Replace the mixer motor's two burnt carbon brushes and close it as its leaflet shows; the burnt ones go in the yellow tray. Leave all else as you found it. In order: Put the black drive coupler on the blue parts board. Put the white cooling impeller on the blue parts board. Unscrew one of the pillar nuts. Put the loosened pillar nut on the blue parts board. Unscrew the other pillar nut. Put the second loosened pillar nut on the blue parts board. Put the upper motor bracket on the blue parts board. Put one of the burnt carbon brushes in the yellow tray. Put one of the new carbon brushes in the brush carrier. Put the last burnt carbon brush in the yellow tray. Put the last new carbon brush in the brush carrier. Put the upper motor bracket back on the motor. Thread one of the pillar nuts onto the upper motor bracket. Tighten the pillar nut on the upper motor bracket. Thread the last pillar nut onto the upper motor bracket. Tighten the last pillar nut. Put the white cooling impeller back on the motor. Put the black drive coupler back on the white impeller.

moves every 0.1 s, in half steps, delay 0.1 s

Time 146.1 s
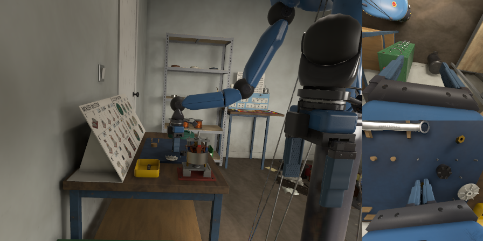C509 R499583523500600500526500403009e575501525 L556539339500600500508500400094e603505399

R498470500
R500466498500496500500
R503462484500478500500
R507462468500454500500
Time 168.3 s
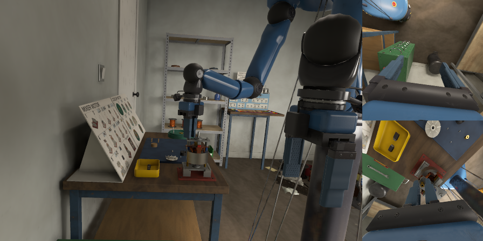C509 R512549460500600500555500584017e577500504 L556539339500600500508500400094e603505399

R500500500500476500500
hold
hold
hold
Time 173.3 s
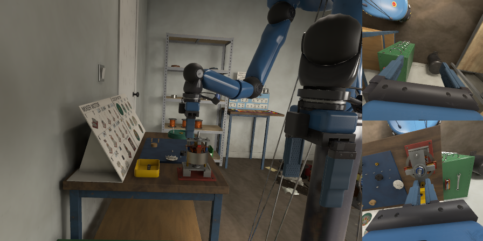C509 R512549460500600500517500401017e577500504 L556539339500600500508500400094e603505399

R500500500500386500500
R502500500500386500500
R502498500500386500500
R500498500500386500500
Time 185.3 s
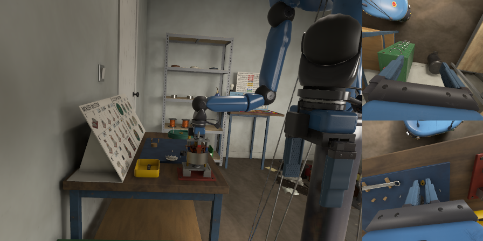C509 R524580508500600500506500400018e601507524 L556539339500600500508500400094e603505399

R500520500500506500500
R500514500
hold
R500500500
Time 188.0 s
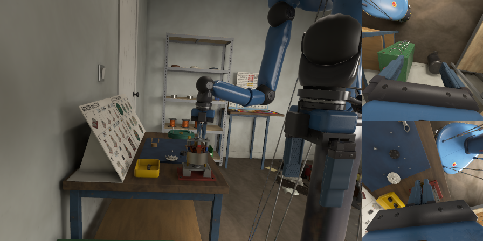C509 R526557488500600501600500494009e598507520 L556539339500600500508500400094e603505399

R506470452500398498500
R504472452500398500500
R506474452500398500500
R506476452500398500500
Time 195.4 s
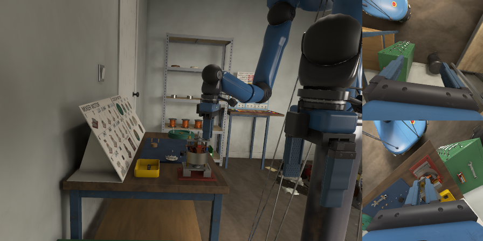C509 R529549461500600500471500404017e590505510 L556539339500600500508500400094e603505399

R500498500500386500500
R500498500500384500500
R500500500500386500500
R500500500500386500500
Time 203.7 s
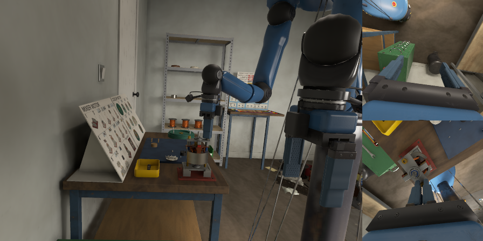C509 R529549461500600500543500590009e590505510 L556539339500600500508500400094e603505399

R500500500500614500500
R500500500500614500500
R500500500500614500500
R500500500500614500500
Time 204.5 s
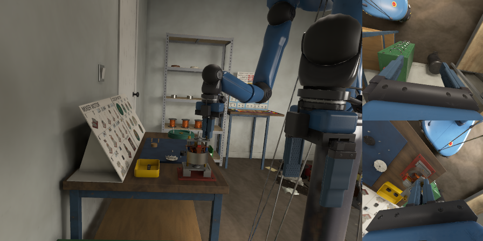C509 R529549461500600500582500442009e590505510 L556539339500600500508500400094e603505399

R500500500500614500500
R500500500500614500500
R500500500500614500500
R500500500500616500500
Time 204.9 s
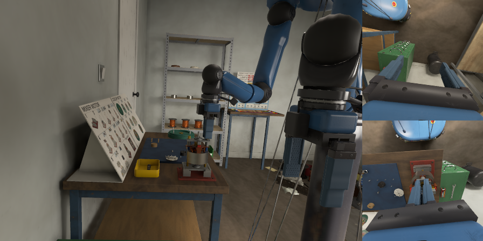C509 R529549461500600500508500400009e590505510 L556539339500600500508500400094e603505399

R500500500500614500500
R500500500500614500500
R500500500500614500500
R500500500500614500500
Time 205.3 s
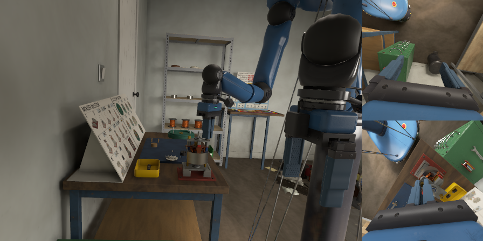C509 R529549461500600500429500430009e590505510 L556539339500600500508500400094e603505399

R500500500500614500500
R500500500500614500500
R500500500500614500500
R500500500500616500500
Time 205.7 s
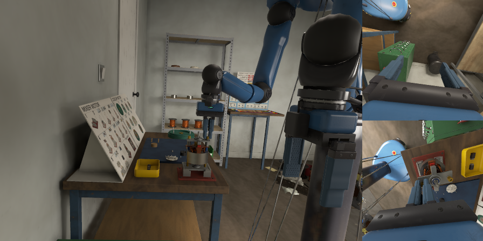C509 R529549461500600500400500509009e590505510 L556539339500600500508500400094e603505399

R500500500500608500510
R500500500500566500508
R500500500500522500500
hold
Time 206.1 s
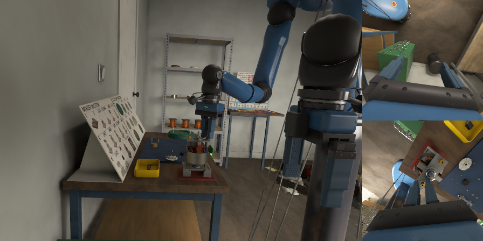C509 R529549461500600500425500566019e590505510 L556539339500600500508500400094e603505399

hold
R502498500
hold
hold
hold
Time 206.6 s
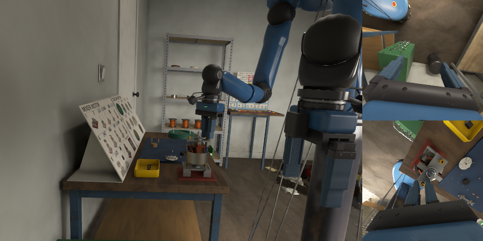C509 R529549461500600500425500566017e590505510 L556539339500600500508500400094e603505399

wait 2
R500500500500452500500
R500500500500404500500
R500500500500388500500
R500498500500386500500
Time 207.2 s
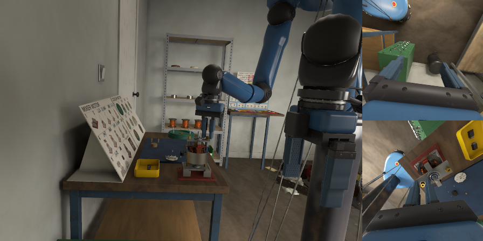C509 R529549461500600500403500525017e590505510 L556539339500600500508500400094e603505399

R500498500500384500500
R500500500500384500500
R500500500500386500500
R500500502500386500500
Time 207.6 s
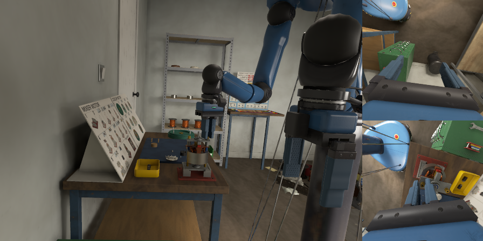C509 R529549461500600500419500441017e590505510 L556539339500600500508500400094e603505399

R500500502500386500500
R500500500500386500500
R500500500500386500500
R502500500500386498500
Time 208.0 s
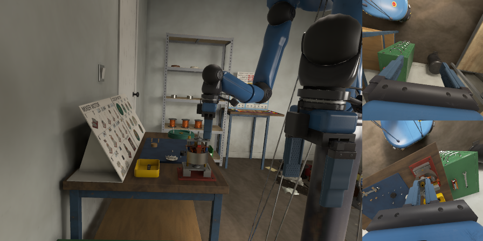C509 R529549461500600500492500400017e590505510 L556539339500600500508500400094e603505399

R502500500500386500500
R500498500500386500500
R500498500500384500500
R500500500500386500500
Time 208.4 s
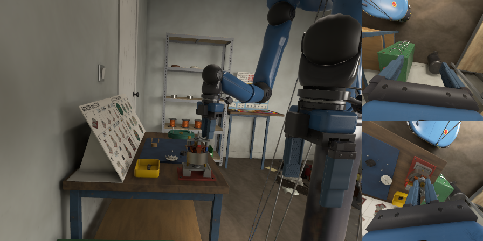C509 R529549461500600500572500430017e590505510 L556539339500600500508500400094e603505399

R500500500500386500500
R500500500500386500500
R500498500500386500500
R500498500500386502500
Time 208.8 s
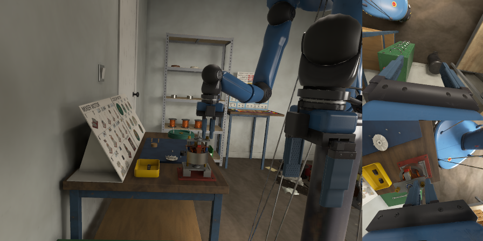C509 R529549461501600500600499510017e590505510 L556539339500600500508500400094e603505399

R500500500500386502500
R502500500500384500500
R500500500500384500500
R500500500500394500483
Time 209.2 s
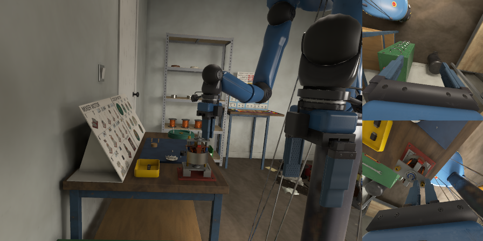C509 R529549461500600500556500583017e590505510 L556539339500600500508500400094e603505399

R500500500500434500500
hold
hold
hold
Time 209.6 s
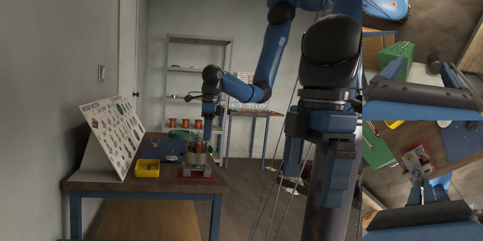C509 R529549461500600500519500598010e590505510 L556539339500600500508500400094e603505399

R500498500500500500500
R500498500500508500500
R500498500500548500500
R500498500500592500500
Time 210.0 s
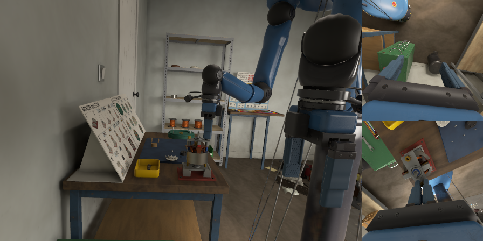C509 R529549461500600500527500596009e590505510 L556539339500600500508500400094e603505399

R500498500500610500500
R500498500500614500500
R500498500500614500500
R500498500500614500500
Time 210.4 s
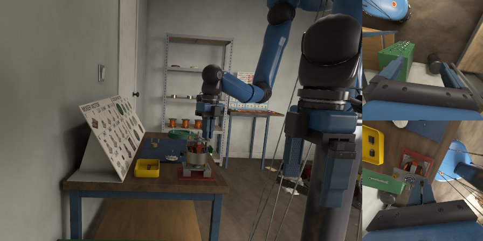C509 R529549461500600500589500546009e590505510 L556539339500600500508500400094e603505399

R500498500500616500500
R500498500500614500500
R502498500500614500500
R502498500500614500500
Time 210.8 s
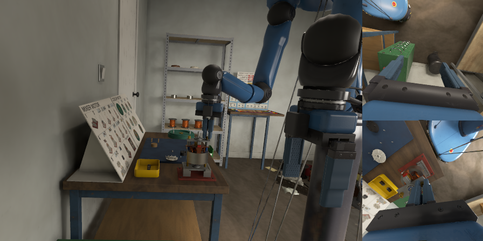C509 R529549461500600500592500461009e590505510 L556539339500600500508500400094e603505399

R502498500500614500500
R502498500500614500500
R502498500500616500500
R502498500500614500500
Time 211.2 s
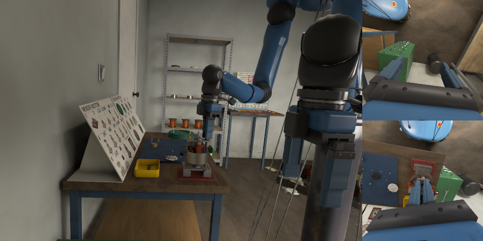C509 R529549461500600500529500404009e590505510 L556539339500600500508500400094e603505399

R502498500500614500500
R502498500500614500500
R502498500500614500500
R502498500500614500500
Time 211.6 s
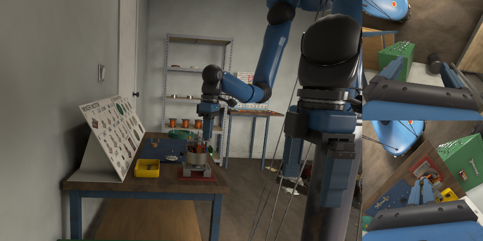C509 R529549461500600500446500416009e590505510 L556539339500600500508500400094e603505399

R502498500500614500500
R502498500500616500500
R500498500500616500500
R500498500500614500500
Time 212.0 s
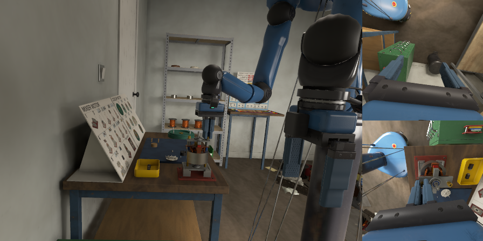C509 R529549461500600500401500488009e590505510 L556539339500600500508500400094e603505399

R500498500500614500500
R500498500500606500510
R500498500500566500508
R500498500500524502500
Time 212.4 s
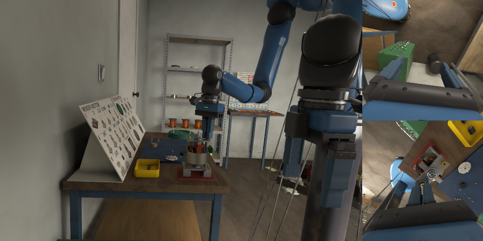C509 R529549461500600500422500562009e590505510 L556539339500600500508500400094e603505399

hold
hold
hold
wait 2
R502500500500450498500
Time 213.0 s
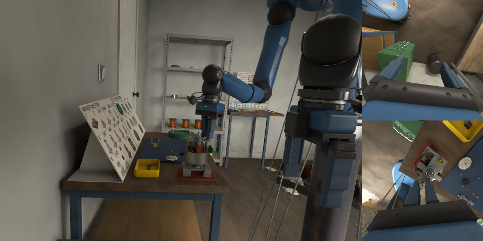C509 R529549461500600500425500566017e590505510 L556539339500600500508500400094e603505399

R502500500500402498500
R500498500500388500500
R500498500500386500500
R500500500500386500500
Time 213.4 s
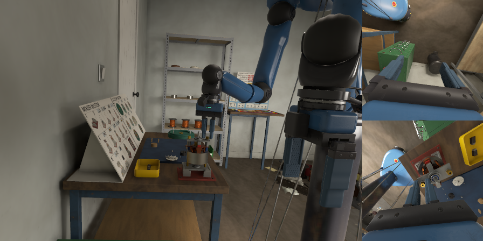C509 R529549461500600500401500514017e590505510 L556539339500600500508500400094e603505399

R500500500500386500500
R500500500500386500500
R500498500500386500500
R500498500500386500500
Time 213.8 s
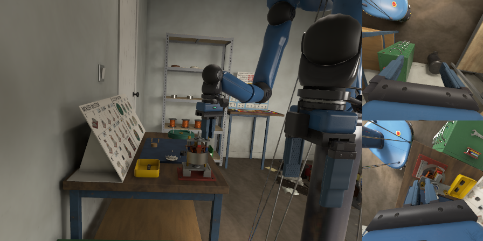C509 R529549461500600500426500433017e590505510 L556539339500600500508500400094e603505399

R500500500500386500500
R500500500500386500500
R500500500500384500500
R500500500500384500500
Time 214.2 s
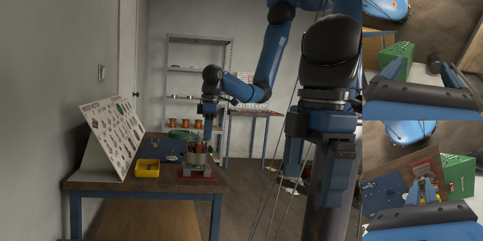C509 R529549461500600500503500400017e590505510 L556539339500600500508500400094e603505399

R502500502500386500500
R502500502500386500500
R500498500502386500500
R500498500502386500500
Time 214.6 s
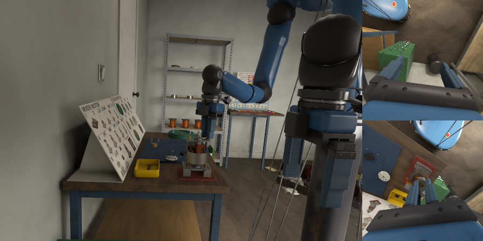C509 R529549461500600500579500438017e590505510 L556539339500600500508500400094e603505399

R500500500500386500500
R500500500500386500500
R500500500500386500500
R500500500500386500500
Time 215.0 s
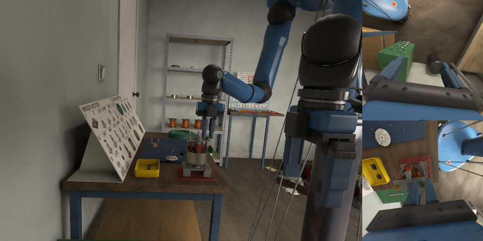C509 R529549461500600500598500520017e590505510 L556539339500600500508500400094e603505399

R500500500500386500500
R500498500500386500500
R500498500500392500483
R500498500500432500500
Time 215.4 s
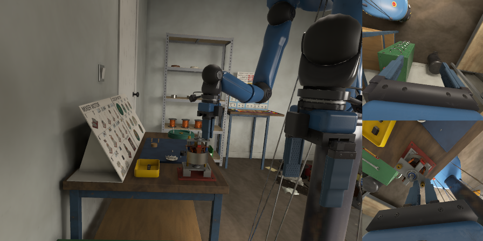C509 R529549461500600500548500588017e590505510 L556539339500600500508500400094e603505399

hold
hold
hold
hold
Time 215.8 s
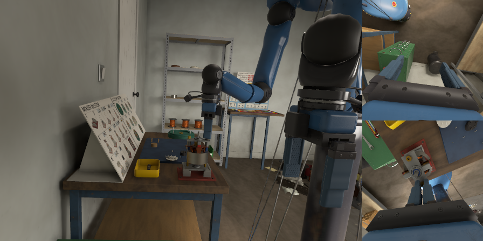C509 R529549461500600500519500598009e590505510 L556539339500600500508500400094e603505399

R500500500500508500500
R500500500500548500500
R500500500500590500500
R500500500500610500500
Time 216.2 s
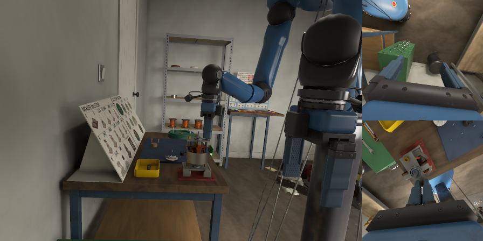C509 R529549461500600500535500594009e590505510 L556539339500600500508500400094e603505399

R500500500500614500500
R500500500500614500500
R500500500500614500500
R500500500500614500500
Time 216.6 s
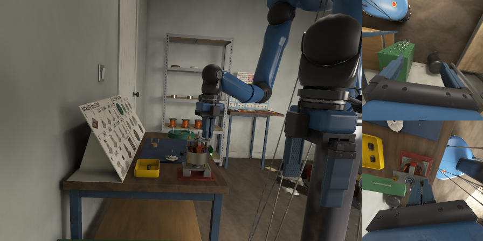C509 R529549461500600500593500536009e590505510 L556539339500600500508500400094e603505399

R500500500500614500500
R500500500500614500500
R500500500500614500500
R500500500500614500500
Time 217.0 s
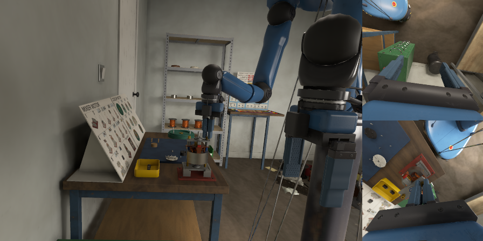C509 R529549461500600500588500452009e590505510 L556539339500600500508500400094e603505399

R500500500500614500500
R500500500500616500500
R500500500500616500500
R500500500500614500500
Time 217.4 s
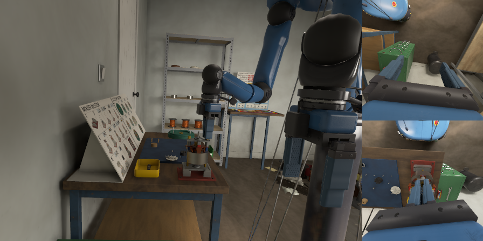C509 R529549461500600500519500402009e590505510 L556539339500600500508500400094e603505399

R500500500500614500500
R500500500500614500500
R500500500500616500500
R500500500500616500500
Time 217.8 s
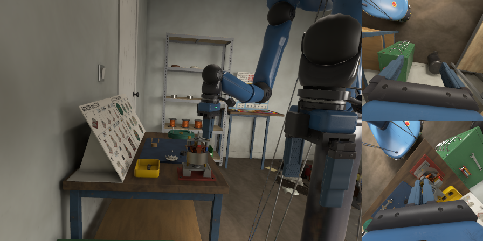C509 R529549461500600500438500422009e590505510 L556539339500600500508500400094e603505399

R500500500500616500500
R500500500500616500500
R500500500500616500500
R500500500500616500500
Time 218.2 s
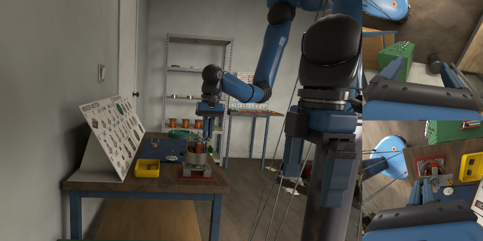C509 R529549461500600500400500497009e590505510 L556539339500600500508500400094e603505399

R500500500500608500500
R502500500500568500500
hold
R502500500500504500500
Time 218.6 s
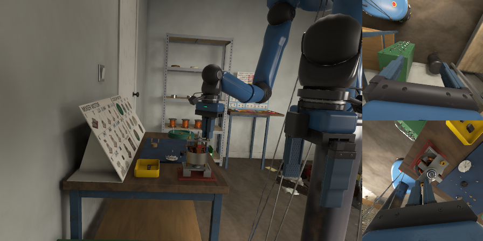C509 R529549461500600500423500563010e590505510 L556539339500600500508500400094e603505399

R502500500500502500500
hold
R500500500500500500510
R500500500500500500508
hold
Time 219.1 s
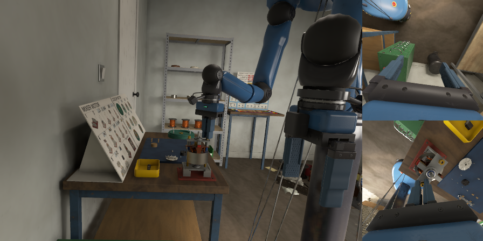C509 R529549461500600500424500565010e590505510 L556539339500600500508500400094e603505399

hold
hold
hold
R502496500
R502486500
